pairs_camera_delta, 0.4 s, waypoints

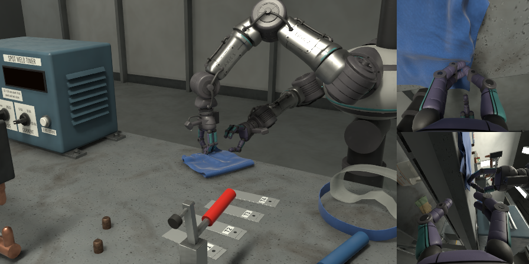R 87 30 1139, -64 42 -65, -19 -90 -39, 30, tips 0 -21 96, 8 20 97, -8 20 96. L 23 49 1070, 4 95 29, -63 -20 75, 0, tips 0 5 96, 8 -2 97, -8 0 96. Camera 1272, -2 -94 -33

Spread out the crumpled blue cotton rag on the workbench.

R: position x=+0 y=+0 z=+0 grip=+1 thumb thumb_x=+0 thumb_y=+0 thumb_z=+0 index index_x=+0 index_y=+0 index_z=+0 middle middle_x=+0 middle_y=+0 middle_z=+0 | L: position x=+7 y=-2 z=+9 rotation rx=+0.1 ry=+0.1 rz=-0.1 thumb thumb_x=+0 thumb_y=-14 thumb_z=-8 index index_x=+0 index_y=+12 index_z=-6 middle middle_x=+0 middle_y=+10 middle_z=-5
